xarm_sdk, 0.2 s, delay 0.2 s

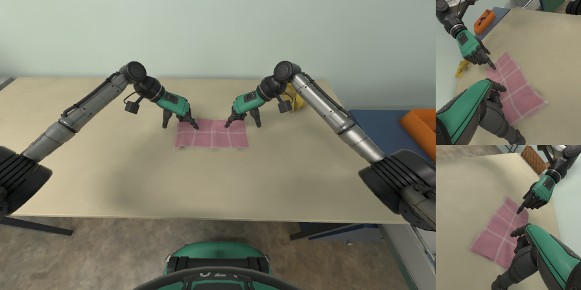R 549 -89 821, 4 -5 -100, 2 100 -5, 72, tips 15 -12 123, 15 105 124, 7 43 74, -10 40 66, -21 39 60. L 547 136 816, 4 5 -100, 1 100 6, 72, tips 15 12 123, 15 -106 124, 6 -44 74, -10 -40 66, -22 -40 59. Base. Head 0 45. Camera 148 0 1254, 58 0 -81, 0 -100 0
right.set_servo_cartesian([549.2, -88.9, 820.6, -177.4, 2.5, 178.8])
right.set_gripper_position(633)
right.move_thumb(14.7, -12.3, 122.9)
right.move_index(14.9, 105.2, 123.8)
right.move_middle(6.5, 43.3, 74.1)
right.move_ring(-10.0, 40.3, 66.5)
right.move_little(-21.4, 39.2, 59.6)
left.set_servo_cartesian([546.7, 135.6, 816.1, 176.8, 2.4, 179.3])
left.set_gripper_position(637)
left.move_thumb(14.9, 12.2, 123.0)
left.move_index(15.3, -105.7, 123.7)
left.move_middle(6.0, -43.7, 74.4)
left.move_ring(-9.6, -40.0, 65.8)
left.move_little(-21.6, -39.6, 59.4)
base.move(0.0, 0.0, 0.0)
head.move(0.1, 45.0)

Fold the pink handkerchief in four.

right.set_servo_cartesian([548.6, -87.0, 816.9, -177.4, 2.6, 178.7])
right.set_gripper_position(629)
right.move_thumb(14.8, -12.3, 123.3)
right.move_index(15.0, 105.3, 124.4)
right.move_middle(6.6, 43.2, 74.1)
right.move_ring(-10.0, 40.3, 66.6)
right.move_little(-20.8, 39.3, 58.8)
left.set_servo_cartesian([547.4, 135.6, 812.2, 176.8, 2.4, 179.3])
left.set_gripper_position(636)
left.move_thumb(15.0, 12.1, 123.1)
left.move_index(15.2, -105.5, 123.9)
left.move_middle(6.0, -43.7, 74.5)
left.move_ring(-9.6, -39.9, 65.7)
left.move_little(-21.5, -39.6, 59.5)
base.move(-0.1, -0.1, 0.0)
